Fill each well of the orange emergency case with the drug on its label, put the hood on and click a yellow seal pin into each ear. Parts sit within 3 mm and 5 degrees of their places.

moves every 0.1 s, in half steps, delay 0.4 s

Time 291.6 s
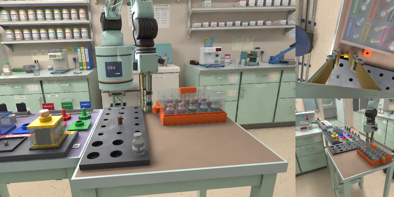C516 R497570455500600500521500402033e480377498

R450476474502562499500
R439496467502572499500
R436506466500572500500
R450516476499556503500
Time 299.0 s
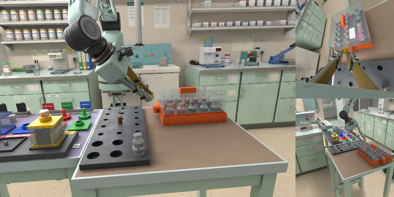C516 R498552436558571540500549413016e443402478

R506512498469474483500
R502520499
R500516500
R500506500500500500500
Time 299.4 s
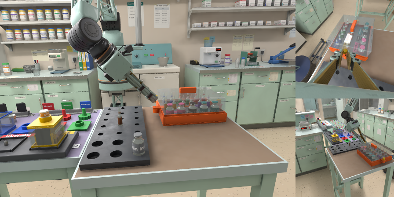C516 R502553435563571531535511407016e443399479

hold
hold
hold
R500502500
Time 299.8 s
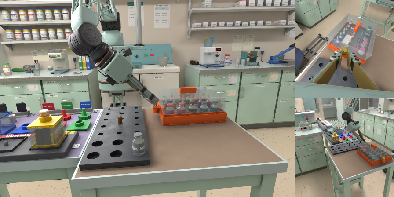C516 R502556435564571530542500409016e442400478

R501506502
R501510502
R500510500
R498510501
R498510501
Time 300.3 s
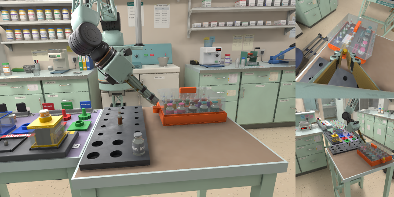C516 R502556435564571530542500409016e442400478

R500510500
R500512500
hold
hold
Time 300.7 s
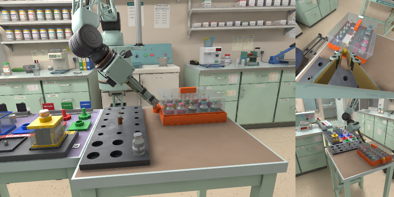C516 R502557435564571530542500409016e442402478

hold
R500500500500500500500
hold
hold
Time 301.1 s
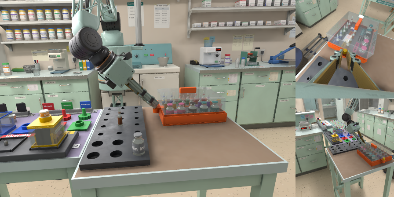C516 R502559435564571530542500409016e442403477

hold
R500500500500500500513
hold
hold
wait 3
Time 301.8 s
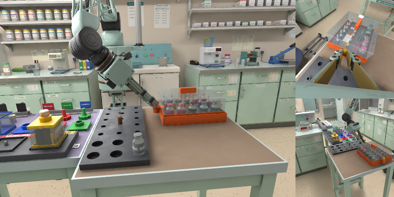C516 R502559435564571530542500409016e442403477

R500498500
R500490500
R498474501
R501450502
R503434501
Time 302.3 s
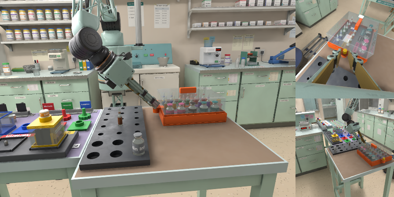C516 R502559435564571530542500409029e442403477

R505434503
R506448504502500508500
R508470504509502529500
R508484506512506551500
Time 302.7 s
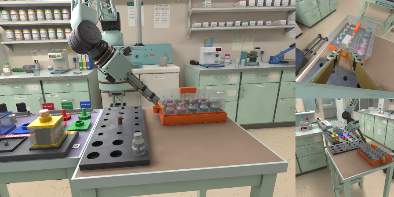C516 R502552435564571529542499409029e442399479

R508496504506510563500
R507498502498512564500
R507500502486514561500
R509504501479516557500
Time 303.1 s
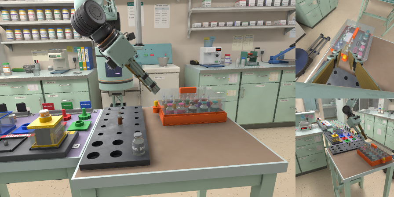C516 R503543436556577531540508409029e445388484

R508504504472518549500
R507506502464518539500
R506510500464516531500
R507520502475510519500
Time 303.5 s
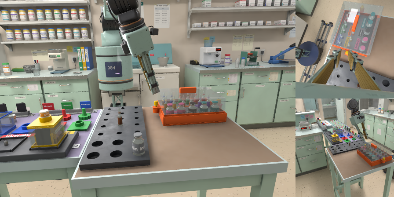C516 R504543436524594525525519405029e462378492

R506536500488504508500
R502542499
R503530501
R503516501
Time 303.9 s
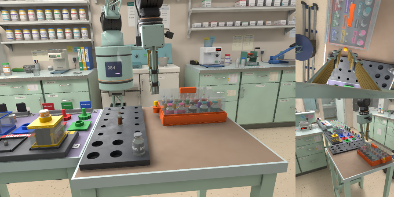C516 R506545437501600501509501400029e478368504

R500508500
hold
hold
R497512499
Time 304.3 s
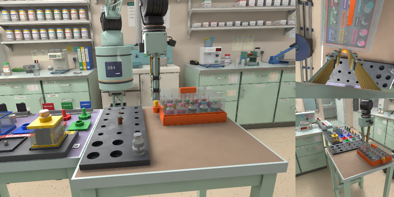C516 R506551437500600500509500400029e480372502

R497524499
R497532499
R499530498
R500518500
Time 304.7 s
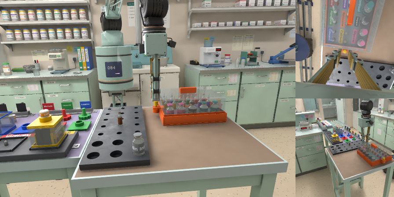C516 R506551437500600500509500400029e480372502

hold
R500498500
R500498500498500501480
hold
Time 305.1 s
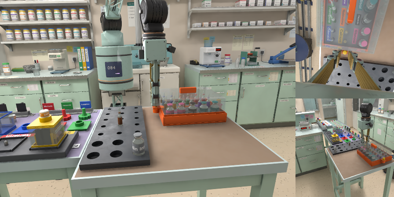C516 R506557437500600500509500400029e481376500

hold
hold
hold
hold
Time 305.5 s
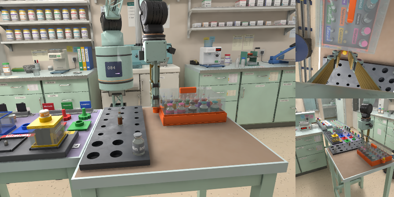C516 R506558437500600500509500400028e481376499

hold
R500506500
R500512500
R500518500
R500522500
R500526500
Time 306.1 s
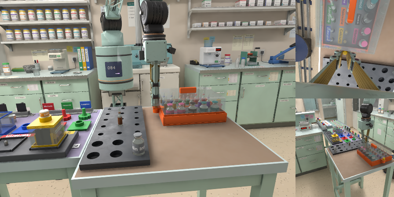C516 R506558437500600499509499400016e481376499

R500526500
R500502500
hold
hold
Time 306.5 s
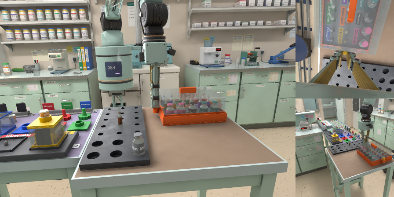C516 R506560437500600499509499400016e482377499

hold
hold
R499500498
R499498498
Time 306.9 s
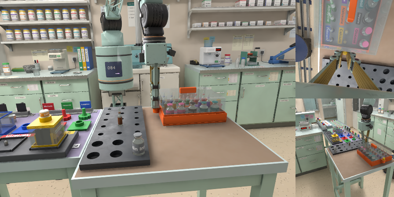C516 R506560437500600500509500400016e482378499

R499496498
R501494497
hold
R501492497
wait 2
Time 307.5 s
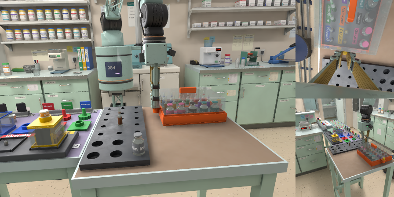C516 R506560437500600500509500400016e482378499

R499496498499500498513
hold
R499488498
R499476498498500501540
R500458500501500502540
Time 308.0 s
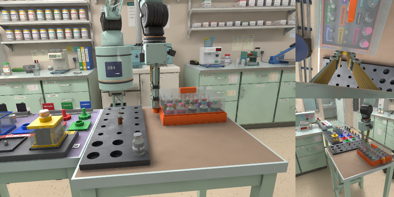C516 R506560437499600500509500400016e482378499

R500442500501500502529
R500422500
R501412502
R500414500
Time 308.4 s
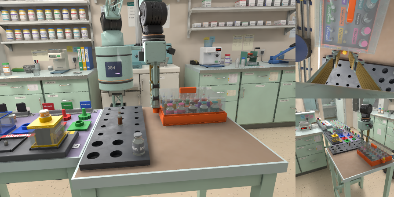C516 R506557436500600499509499400041e481376499

R500430500
R500452500
R500470500
hold
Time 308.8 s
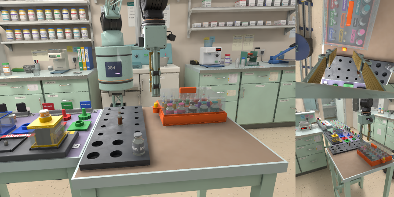C516 R506543436500600499509499400070e479366505

R500496500
hold
hold
hold
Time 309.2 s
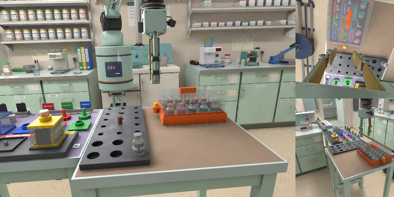C516 R506531436500600499509499400070e477359510

hold
hold
hold
hold
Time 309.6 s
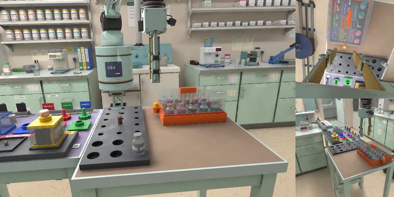C516 R506531436499600500509500400070e477359510

hold
hold
hold
hold
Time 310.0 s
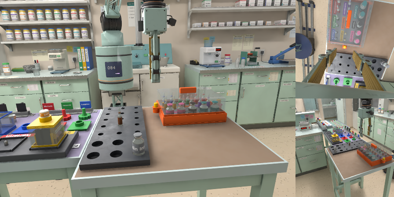C516 R506531436499600500509500400070e477359510

done
